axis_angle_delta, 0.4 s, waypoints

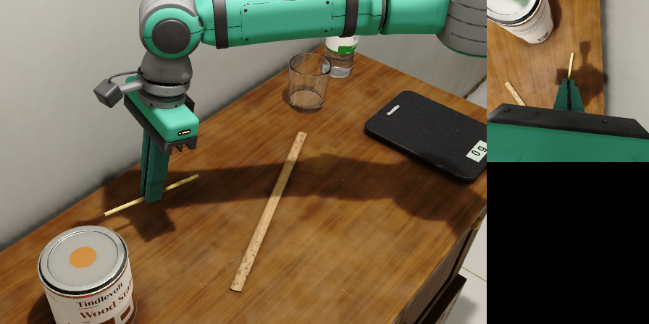R 282 -721 923, 16 -5 -98, -26 -97 1, 4. Camera 657 -231 1537, -57 -47 -67, -66 75 3

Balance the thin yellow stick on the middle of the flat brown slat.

position: -6.2 4.5 0.2; rotation: 0.03 -0.01 -1.00 25.8; gripper: 0.0
